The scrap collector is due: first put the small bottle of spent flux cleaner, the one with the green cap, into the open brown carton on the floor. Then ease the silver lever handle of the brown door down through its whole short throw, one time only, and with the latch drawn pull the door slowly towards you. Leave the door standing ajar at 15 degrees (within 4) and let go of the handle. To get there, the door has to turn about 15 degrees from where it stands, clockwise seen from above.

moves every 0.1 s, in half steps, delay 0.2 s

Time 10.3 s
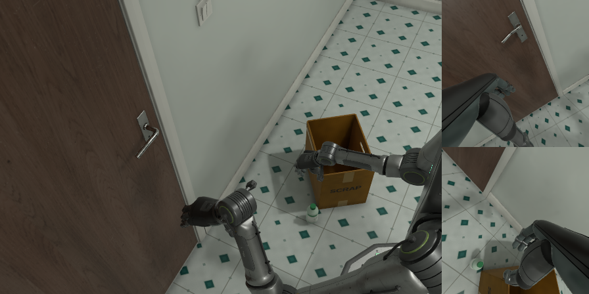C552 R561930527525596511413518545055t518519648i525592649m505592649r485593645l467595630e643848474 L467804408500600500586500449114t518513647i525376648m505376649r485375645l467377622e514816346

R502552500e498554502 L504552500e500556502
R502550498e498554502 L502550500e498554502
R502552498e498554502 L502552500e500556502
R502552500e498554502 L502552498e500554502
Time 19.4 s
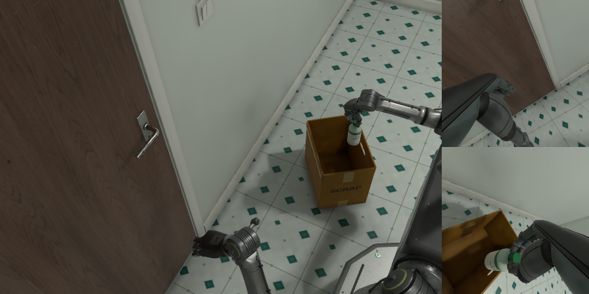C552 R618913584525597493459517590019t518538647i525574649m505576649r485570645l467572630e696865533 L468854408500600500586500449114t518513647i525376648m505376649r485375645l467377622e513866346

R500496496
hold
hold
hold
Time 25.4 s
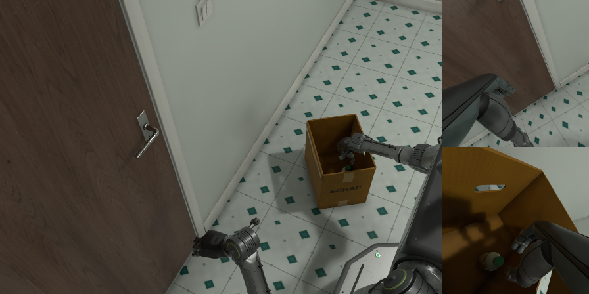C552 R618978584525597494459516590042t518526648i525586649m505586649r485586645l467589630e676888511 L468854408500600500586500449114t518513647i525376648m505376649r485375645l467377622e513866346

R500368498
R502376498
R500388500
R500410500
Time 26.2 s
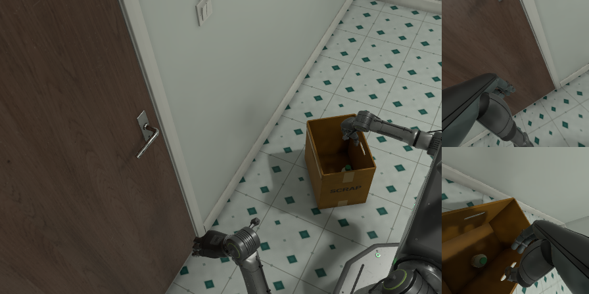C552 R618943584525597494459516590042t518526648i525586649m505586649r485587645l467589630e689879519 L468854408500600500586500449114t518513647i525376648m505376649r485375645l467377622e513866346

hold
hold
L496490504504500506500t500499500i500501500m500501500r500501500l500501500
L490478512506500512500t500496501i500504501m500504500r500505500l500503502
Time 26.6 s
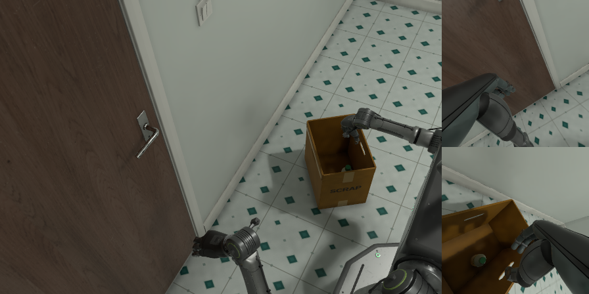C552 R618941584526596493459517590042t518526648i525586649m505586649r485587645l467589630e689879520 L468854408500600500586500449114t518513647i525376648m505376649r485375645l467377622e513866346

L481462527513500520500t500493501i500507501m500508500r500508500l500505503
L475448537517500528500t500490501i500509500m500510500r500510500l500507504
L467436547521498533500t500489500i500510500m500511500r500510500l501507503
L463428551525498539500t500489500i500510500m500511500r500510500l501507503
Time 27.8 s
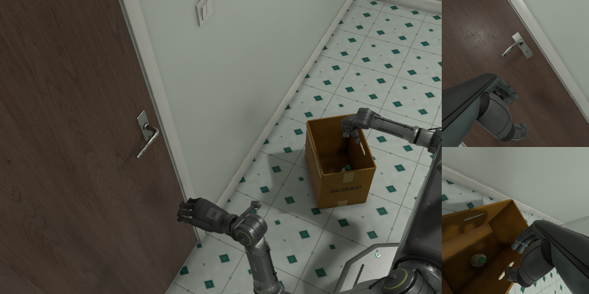C552 R618941584526596493459517590042t518526648i525586649m505586649r485587645l467589630e689879520 L450824432448579531570561462051t518480648i525411649m505411649r485411645l467406630e517868362

L466420557527498545500t500497499i500504499r500504500l500504500
L466420557527498545500t501485497i500512498m500507499l500504500
L468420557527498545500t500499500i500501500m500502500l500502500
L468422557525498545500t500492499i500503500m500502500l500502500
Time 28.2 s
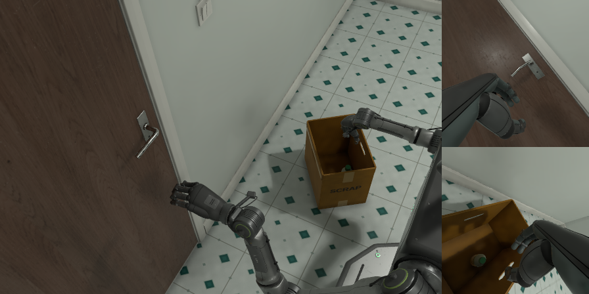C552 R618941584526596493459517590042t518526648i525586649m505586649r485587645l467589630e689879520 L443808443429556542550583475029t519467647i525422648m505418649r485417645l467413630e520869370

L468420559525498547500t499506501i500495501m500498500
L470420559525500547500m500499500
L473422555523500545500
L477428549519502541500
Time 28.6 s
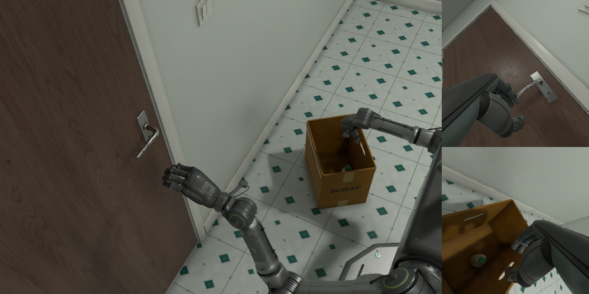C552 R618941584526596493459517590042t518526648i525586649m505586649r485587645l467589630e689879520 L437795452418533547530594486034t518469647i525418649m505418649r485417645l467414630e522867378

L483440540515504534500
L487456530509504526500
L492472518
hold
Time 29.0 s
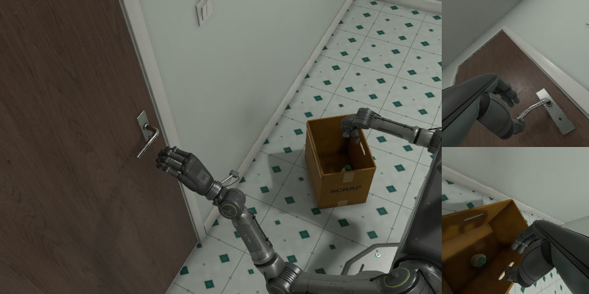C552 R618941584526596493459517590042t518526648i525586649m505586649r485587645l467589630e689879520 L434784460414511550509599494036t518471648i525418649m505417649r485417645l467414630e520864383

hold
hold
L502498496502500500500
hold
hold
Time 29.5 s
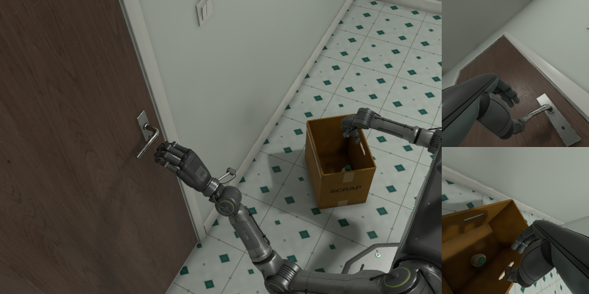C552 R618941584526596493459517590042t518526648i525586649m505586649r485587645l467589630e689879520 L433783461414509551507600495036t518471648i525418649m505417649r485417645l467414630e520863384

hold
L486498504t500497500i500503500m500503500r500503500l500503500
L472500513t501496500i500502500m500501500
L451500523t501486497i500507498m500503499
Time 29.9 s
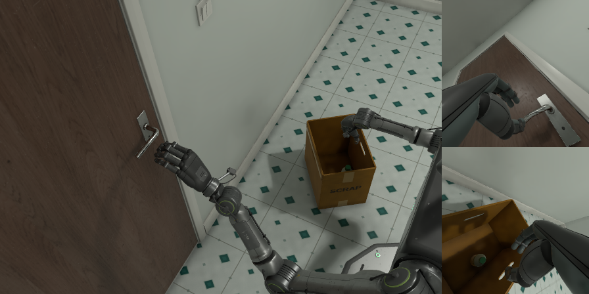C552 R618941584526596493459517590042t518526648i525586649m505586649r485587645l467589630e689879520 L433783461414509551508600496035t518471648i525418649m505418649r485417645l467415630e520863384

L437502532t500499500i500501500m500501500
L431504534t500495499i500504500m500502500
L435502534t499506502i500498501m500500501
L447502527t500504501
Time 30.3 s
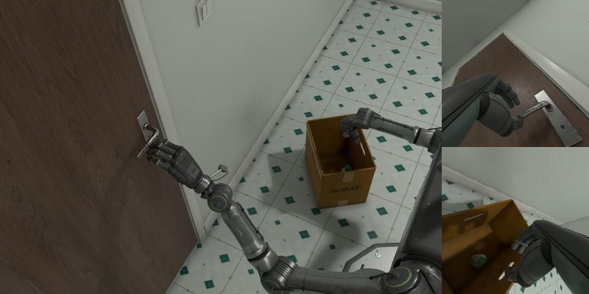C552 R618941584526596493459517590042t518526648i525586649m505586649r485587645l467589630e689879520 L422783467414509551508600496024t518464647i525423649m505421649r485420645l467417630e515856386

L459500519
L468500515i500499500
L474500511
L482498508
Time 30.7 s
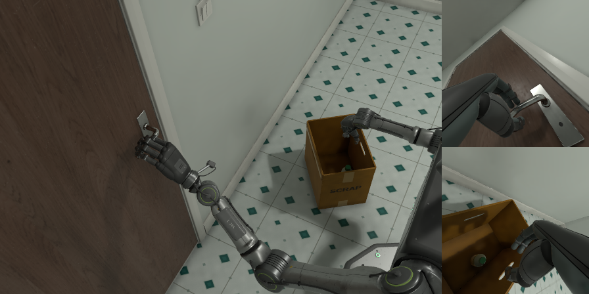C552 R618941584526596493459517590042t518526648i525586649m505586649r485587645l467589630e689879520 L415784471414509551508600496030t518468648i525421649m505420649r485420645l467417630e512850389

hold
L498498498
hold
hold
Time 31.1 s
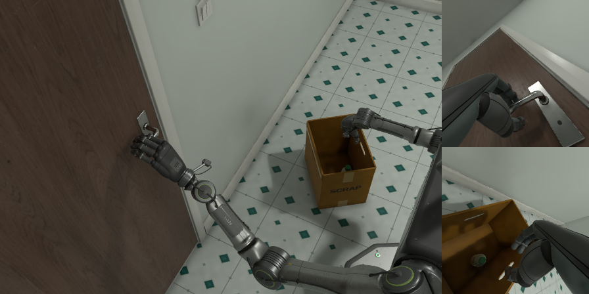C552 R618941584526596493459517590042t518526648i525586649m505586649r485587645l467589630e689879520 L413784472414509551508600496030t518468648i525421649m505420649r485420645l467417630e511848390

hold
hold
hold
L504494494
L504494492
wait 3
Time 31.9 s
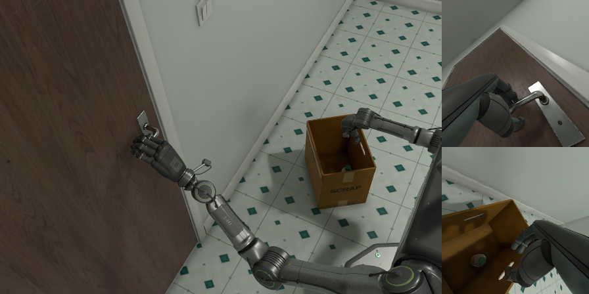C552 R618941584526596493459517590042t518526648i525586649m505586649r485587645l467589630e689879520 L413784472414509551508600496030t518468648i525421649m505420649r485420645l467417630e511848389

L502496496
hold
Lt500499500i500501500m500502500r500502500l500502500
Lt500495500i500505500m500506500r500505500l500506500
Lt500492500i500508500m500509500r500508500l500509500
Lt500490500i500510500m500506500r500510500l500506500
Lt500496500i500505500m500506500r500505500l501506500
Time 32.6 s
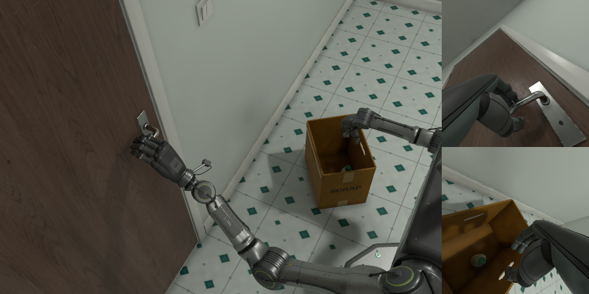C552 R618941584526596493459517590042t518526648i525586649m505586649r485587645l467589630e689879520 L413784472414509551508600496024t518465648i525423649m505424649r485423645l467421630e511848389

Lt500497500i500504500m500504500r500504500
Lt500498499i500502499m500502499
Lt501488496i500507498m500503498l500501500
Lt500499500i500501500m500501500
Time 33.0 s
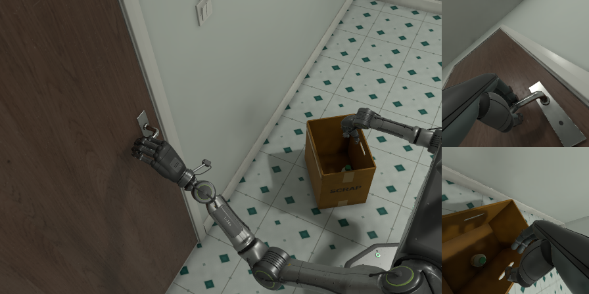C552 R618941584526596493459517590042t518526648i525586649m505586649r485587645l467589630e689879520 L413784472414509551508600496009t518458648i525432649m505432649r485431645l468429630e511848389

L502498496502500500500t500497499i500501500m500501500
L504498496506500498500t501490497i500504498m500503499r500505500l500505500
L502502496510500496500t502481493i499510496m500506498r499500500l500501500
L502506496514500494500t501485494i499507497m500504498r500505500l500505500
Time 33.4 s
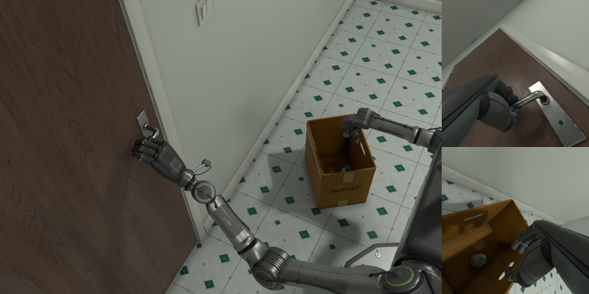C552 R618941584526596493459517590042t518526648i525586649m505586649r485587645l467589630e689879520 L413784472414509551508600497001t519453646i525435648m505433648r485433645l467430630e511848389

L504506496516500492500t501492497i500504499m500501500
L504508496520500487500t501497500i500502500m500499501
L504514498524500485500t501499500m500498501
L502518498528500483500i500502500m500499501r500502499l501503499
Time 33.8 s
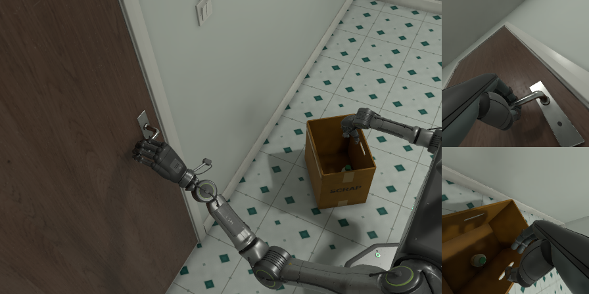C552 R618941584526596493459517590042t518526648i525586649m505586649r485587645l467589630e689879520 L413785472415508552511599503000t518449645i525437648m505437647r485436645l466432631e512849391

L504518500528498483500t500499500i500501500
L504518500530498483500t500501500
L504518502530498483500t500502501i500499500
L506518502530500483500t500502501
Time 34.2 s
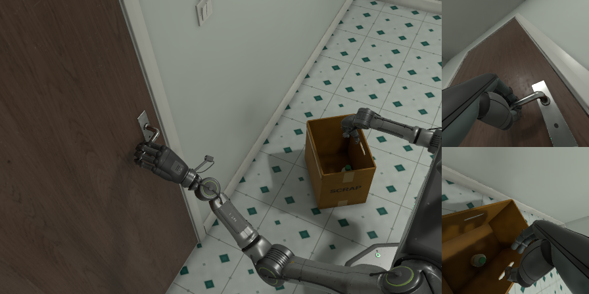C552 R618941584526596493459517590042t518526648i525586649m505586649r485587645l467589630e689879520 L413788472415508553520596518000t518451646i525436648m505436648r485437645l466434630e515851394

L506516502528500483500t500502501i500497501m500497501r500495500l501496500
L506516504528500483500t500504501i500497501l500497500
L506518506530498483500r500494500l500496500
L506518506530498483500l502498499
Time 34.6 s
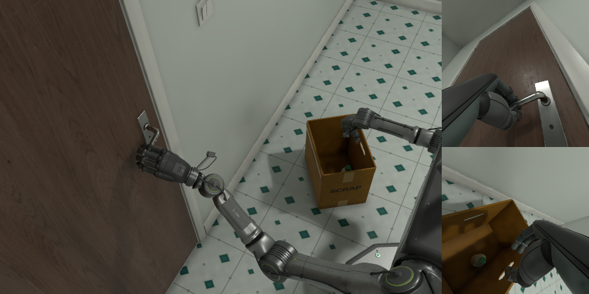C552 R618941584526596493459517590042t518526648i525586649m505586649r485587645l467589630e689879520 L414791473416508554529590533001t518453647i525434649m505434649r485435645l466431631e517851397

L506516506530500483500r501498500l502500499
L506514508528500483500l503502499
L506512508528500483500l502503499
L508512508526498485500r500501500l502504499
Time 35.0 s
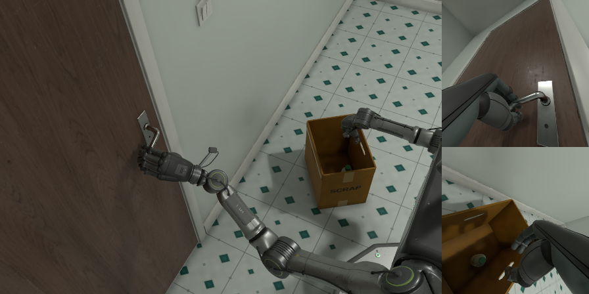C552 R618941584526596493459517590042t518526648i525586649m505586649r485587645l467589630e689879520 L415794474417507555537580547006t518456648i525432649m505433649r485430645l466426630e520851400

L508510508522500487500r499502500
L508508506518500490500l502505499
L506504504514500492500
L506502502510500494500l502505499
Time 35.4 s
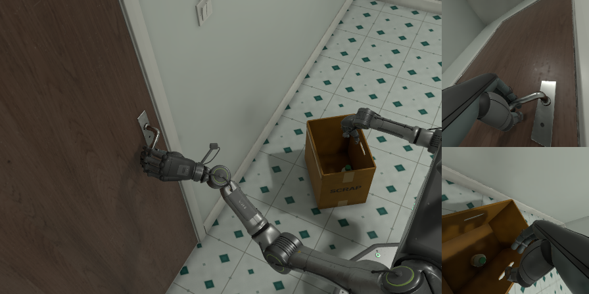C552 R618941584526596493459517590042t518526648i525586649m505586649r485587645l467589630e689879520 L415796475417506556543570557006t518456648i525432649m505433649r485431645l467427630e522851403

L510500498
L518500494504502498500l502506498
L526500485502504498500r501501499
L533498481502506498500r501502499l503507498
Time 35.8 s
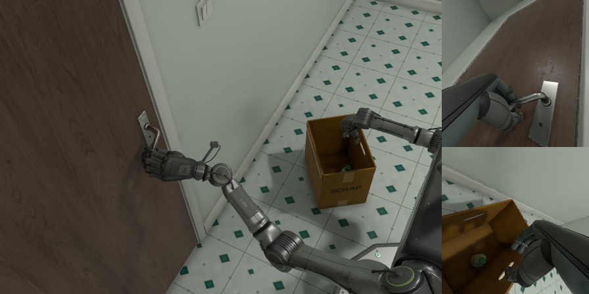C552 R618941584526596493459517590042t518526648i525586649m505586649r485587645l467589630e689879520 L416797475418505556546566560006t518456648i525432649m505433649r485430646l467427630e522851404

L537498477502508498500r501503498
L539498475502508500500
L541498475502508500500l504507498
L541498473502508500500r500503499
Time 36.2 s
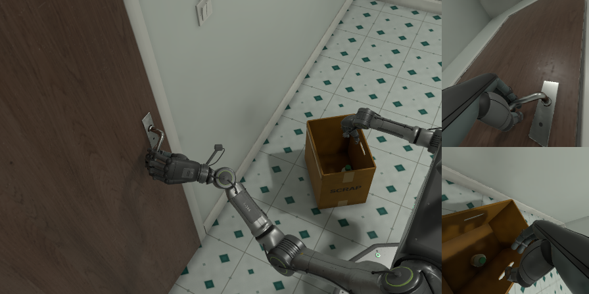C552 R618941584526596493459517590042t518526648i525586649m505586649r485587645l467589630e689879520 L421797472420506559548565559006t518456648i525432649m505433649r485430645l466428630e525857401

L541498473502508500500l505507498
L539498473502508500500r500504499
L539498473502508500500l506508498
L539498473502508500500
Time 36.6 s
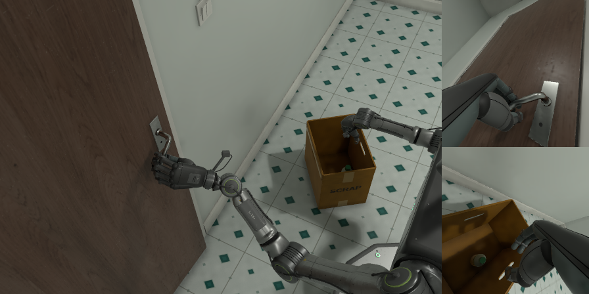C552 R618941584526596493459517590042t518526648i525586649m505586649r485587645l467589630e689879520 L427797467422506562550565557006t518456648i525432649m505433649r485430645l466428630e528863397

L539498473502508500500r500504498
L539498473502508500500i500501499l507508498
L539498473502508498500r500505498
L537498471502508498500
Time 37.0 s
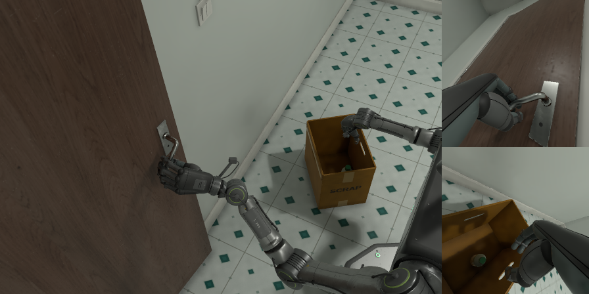C552 R618941584526596493459517590042t518526648i525586649m505586649r485587645l467589630e689879520 L433797462425506566553566554006t518456648i525432649m505433649r485431645l467428630e531868393

L537498471502508498500l507509498
L537498471502508500500l507509497
L537498471502508500500i500500501r501505498
L537498471502508500500l508509497
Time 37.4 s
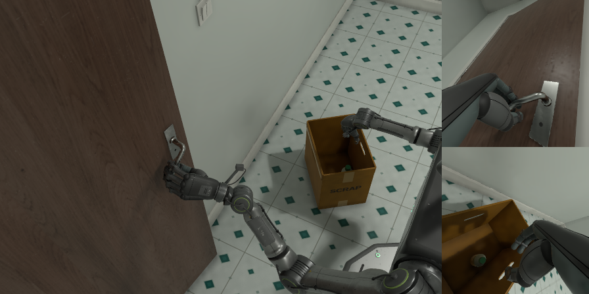C552 R618941584526596493459517590042t518526648i525586649m505586649r485587645l467589630e689879520 L438797458428506569555566552006t518456648i525433649m505433649r485431645l467428631e533872389

L537498469504508498500r501506498l508510497
L537498469504508498500
L537498471504508498500
L537498471502506500500r501506497l507510496
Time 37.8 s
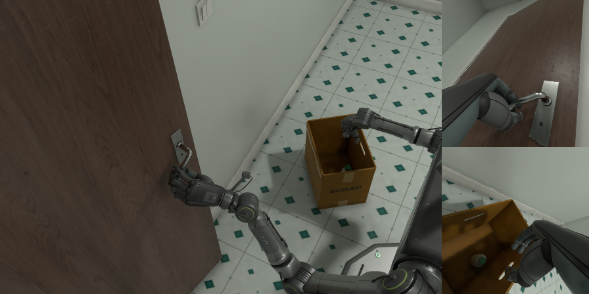C552 R618941584526596493459517590042t518526648i525586649m505586649r485587645l467589630e689879520 L443797452431506573558565549006t518456648i525432650m505433649r485431645l468428630e535875385

L533498475502506500500i500500499l508510496
L527498481
L520496487500504502500l509510496
L512492494496502504500r500505498
